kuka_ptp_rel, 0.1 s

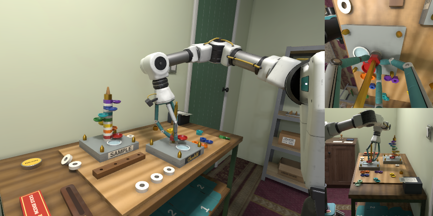R joints 122 22 -116 94 -66 89 -81, 478 -65 80, -17 -25 -95, 82 -58 0, 23, tips 0 -34 200, 7 5 200, -8 5 200. Torso joints 236. Base. Camera 153 497 310, 55 -81 -18, -82 -57 7

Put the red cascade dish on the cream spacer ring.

PTP_REL {A1 -0.15, A2 -0.01, A3 -0.04, A4 -0.01, A5 -0.11, A6 -0.10, A7 0.02}
GRIP(7.9)
